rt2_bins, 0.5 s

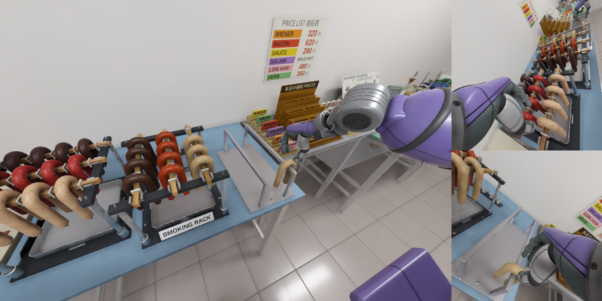R 427 -360 993, 0 -4 -100, 100 3 0, 29, tips 15 25 124, 24 69 125, 6 69 125, -10 40 66. L 507 403 1118, 0 0 -100, -71 71 0, 30, tips 15 -24 125, 24 -69 125, 6 -69 125, -10 -40 66. Base. Camera 169 -32 1312, 71 -28 -64, -37 -93 0

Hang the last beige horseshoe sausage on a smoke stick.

0 127 127 122 134 130 128 176 128 128 128 128 128 128 128 128 128 128 128 128 128 128 128 128 128 128 175 128 128 128 128 128 128 128 128 128 128 128 128 128 128 128
